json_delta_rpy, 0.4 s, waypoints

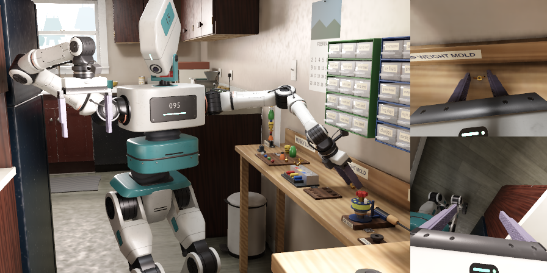R 281 -383 277, 0 0 -100, 0 -100 0, 128. L 569 538 23, 17 62 -77, 97 -26 0, 50. Base. Camera 1605 -788 510, -83 53 -19, 54 84 -1

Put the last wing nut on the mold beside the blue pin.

{"left": {"position": {"x": -0.1, "y": -1.6, "z": 2.0}, "grip": 0.20}, "base": {"forward": -0.1, "left": 0.0, "turn_left": 0.0}}
